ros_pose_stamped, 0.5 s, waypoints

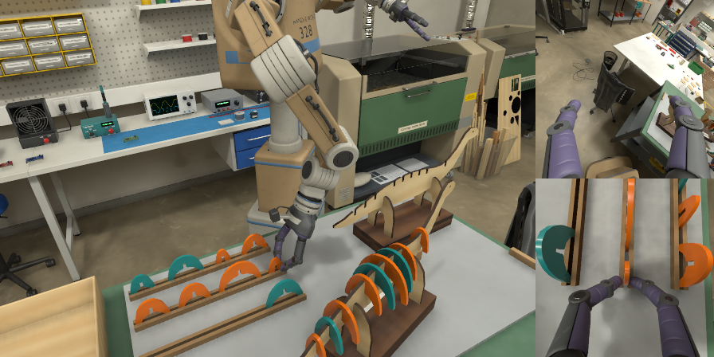R 161 -524 38, -30 -31 -90, -72 70 0, 10, tips 0 -12 146, 0 14 147. L 424 293 438, 78 -35 -52, -12 -90 43, 126, tips 0 75 146, 0 -74 147. Base. Camera 381 -1117 619, -33 81 -49, 94 35 -6
right_pose: {position: {x: 0.1608, y: -0.5240, z: 0.0378}, orientation: {x: 0.379, y: -0.898, z: 0.085, w: 0.205}}
right_gripper: {position: 0.0096}
right_thumb: {thumb_x: 0.0000, thumb_y: -0.0118, thumb_z: 0.1459}
right_index: {index_x: 0.0000, index_y: 0.0143, index_z: 0.1473}
left_pose: {position: {x: 0.4245, y: 0.2929, z: 0.4376}, orientation: {x: 0.871, y: 0.043, z: 0.436, w: 0.224}}
left_gripper: {position: 0.1261}
left_thumb: {thumb_x: 0.0000, thumb_y: 0.0746, thumb_z: 0.1460}
left_index: {index_x: 0.0000, index_y: -0.0741, index_z: 0.1465}
base: {forward: 0.0000, left: 0.0000, turn_left: 0.000}

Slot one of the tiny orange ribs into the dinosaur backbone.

right_pose: {position: {x: 0.1611, y: -0.5238, z: 0.0379}, orientation: {x: 0.379, y: -0.898, z: 0.085, w: 0.205}}
right_gripper: {position: 0.0000}
right_thumb: {thumb_x: 0.0000, thumb_y: 0.0148, thumb_z: 0.1319}
right_index: {index_x: 0.0000, index_y: -0.0207, index_z: 0.1253}
left_pose: {position: {x: 0.4247, y: 0.2929, z: 0.4376}, orientation: {x: 0.871, y: 0.043, z: 0.436, w: 0.224}}
base: {forward: -0.0004, left: 0.0004, turn_left: 0.001}
